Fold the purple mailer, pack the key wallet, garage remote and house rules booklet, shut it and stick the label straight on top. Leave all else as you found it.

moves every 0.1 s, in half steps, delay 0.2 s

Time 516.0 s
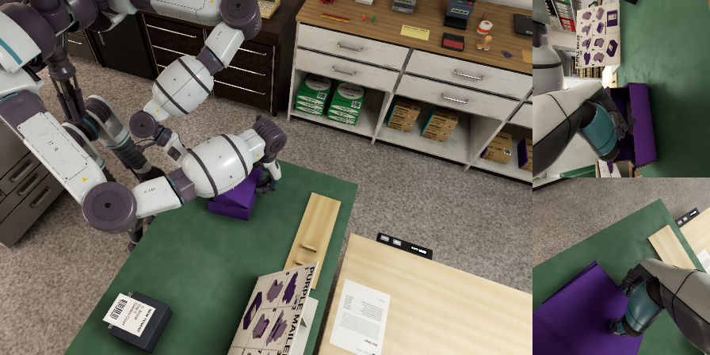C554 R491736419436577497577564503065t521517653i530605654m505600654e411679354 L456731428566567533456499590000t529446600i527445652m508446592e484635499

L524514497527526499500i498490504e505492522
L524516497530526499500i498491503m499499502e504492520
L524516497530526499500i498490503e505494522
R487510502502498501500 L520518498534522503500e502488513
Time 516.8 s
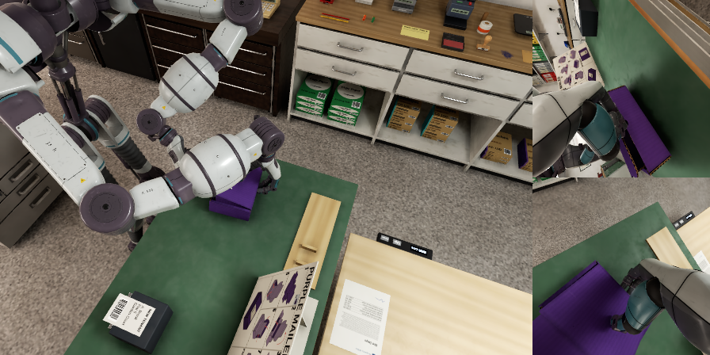C554 R491736419440580496579561503063t522524653i529610654m505604655e410679353 L458733427581554523492471596000t529446600i526440654m511446592e485635505

R483512501502500488500 L514514499540512505500e499502486
R480514504501498483500 L507512498539510504500m498497504e496516486
R478516505502498479500 L497510500539506504500i498494501m497497503e494532485
R480516504504498480500 L482500506540502505500i498495501m497497503e491534474
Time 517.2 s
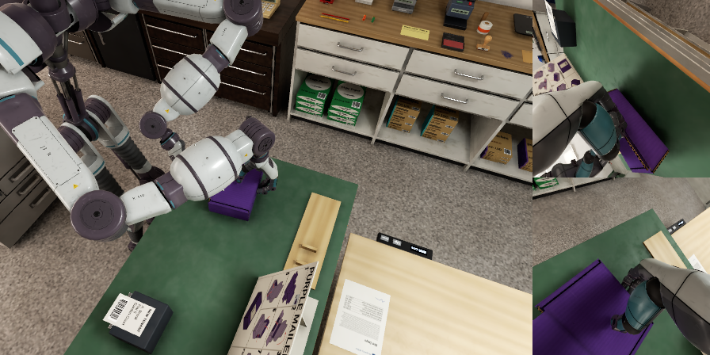C554 R490737418448585497585552503061t522524653i528609654m505603655e405681349 L458735427581552526503451587000t529446600i526438654m509446592e485636505

R482516503504498485500 L466494513542500507500i498498500e489520457
R485514503503498484500 L465486526542498507500
R489516501501498480500t500506499i501495500m500498499 L470478535543496508500i498501500
R488518498502498476500 L475474542545494506500i499507498
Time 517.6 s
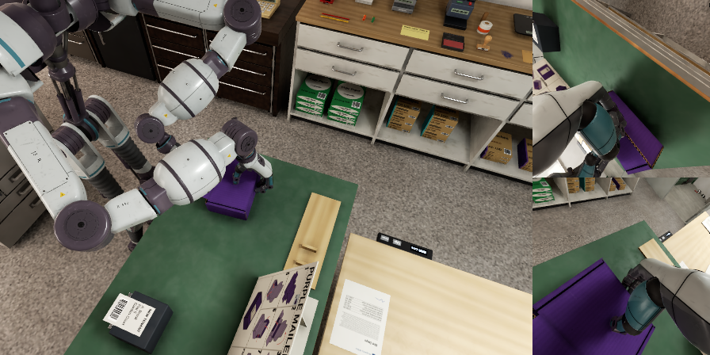C554 R488738419462592498592538504062t522519653i529605654m505599655e397683344 L455734428579550535505437578000t529445600i526432656m510445594e484642503

R490522497501500474500t498515499i500498500 L478472542543494505500i499513497
R494518498501500480500t499517499i500498500m500499500 L483478523531498503500i500517496m497500500
Rt499520499i500498500 L489488507i500522494m496500500
Rt500520499i500498500m500499500 Li501523494m496500500
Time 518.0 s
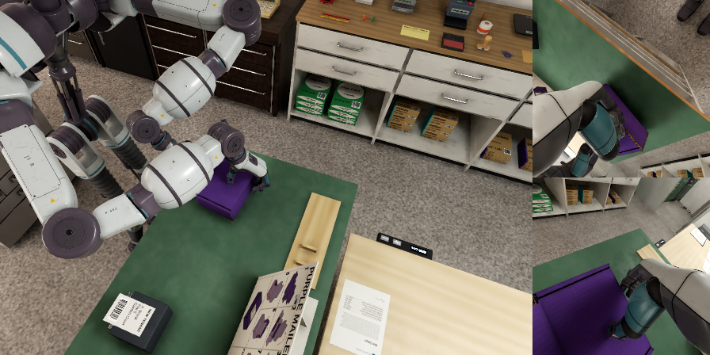C554 R486739419474597499596526505070t523508653i530600654m505597654e390685340 L450730437574545550503424565000t529445600i525421658m509444595e484640500

Rt501521499i500498500m500499500 Li501524493
Rt501522499i500498500m500498500 Li502526492
Rt501523499i500498500 Li502527492
Rt501524499i500497500 Li502528491
